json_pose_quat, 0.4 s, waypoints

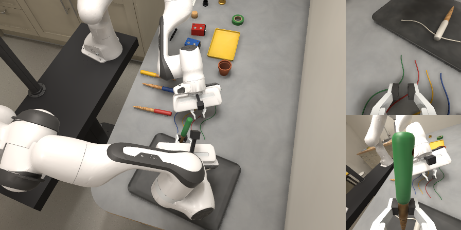R 669 -98 206, -54 80 -26, 82 43 -36, 15. L 668 84 59, 38 -60 -70, -85 -53 0, 14. Camera 846 -472 1124, -23 43 -87, 92 38 -6
{"right": {"position": [0.669, -0.098, 0.206], "rotation": [0.580, -0.501, -0.617, -0.177], "gripper": 0.015}, "left": {"position": [0.668, 0.084, 0.059], "rotation": [0.186, 0.806, -0.448, 0.339], "gripper": 0.014}}

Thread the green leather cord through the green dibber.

{"right": {"position": [0.669, -0.096, 0.204], "rotation": [0.580, -0.501, -0.617, -0.178], "gripper": 0.000}, "left": {"position": [0.668, 0.085, 0.059]}}
